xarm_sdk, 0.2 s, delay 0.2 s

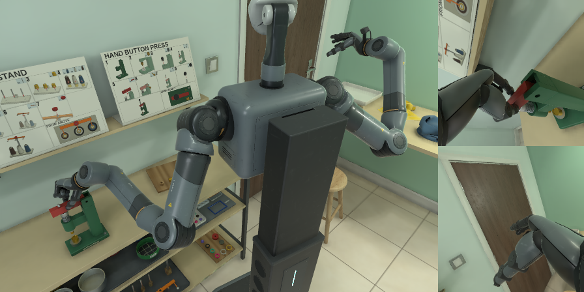R 315 -500 638, 78 46 -42, 59 -75 29, 96, tips 17 -13 122, 29 106 123, 6 107 125, -18 107 121. L 348 636 219, -5 48 -88, -90 -39 -16, 5, tips 18 -31 123, 25 -61 125, 6 -45 63, -14 -43 56. Base. Camera -571 483 946, 75 -38 -54, -46 -89 -1
right.set_servo_cartesian([315.0, -500.3, 637.8, 145.1, -59.2, 69.3])
right.set_gripper_position(850)
right.move_thumb(16.8, -12.7, 121.9)
right.move_index(29.1, 105.9, 123.5)
right.move_middle(5.6, 107.0, 124.6)
right.move_ring(-18.0, 106.8, 121.1)
left.set_servo_cartesian([347.6, 636.3, 219.1, -169.4, 27.0, -61.6])
left.set_gripper_position(45)
left.move_thumb(17.6, -31.5, 123.1)
left.move_index(24.7, -60.8, 125.0)
left.move_middle(5.6, -45.3, 63.3)
left.move_ring(-13.6, -43.0, 56.1)
base.move(0.0, 0.0, 0.0)

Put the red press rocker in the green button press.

right.set_servo_cartesian([314.9, -502.0, 637.1, 145.2, -59.3, 69.3])
left.set_servo_cartesian([352.2, 619.1, 217.4, -169.0, 27.8, -62.0])
left.set_gripper_position(0)
left.move_thumb(20.2, -51.4, 116.5)
left.move_index(23.2, -40.2, 116.4)
left.move_middle(5.6, -45.3, 63.2)
left.move_ring(-13.4, -42.6, 56.5)
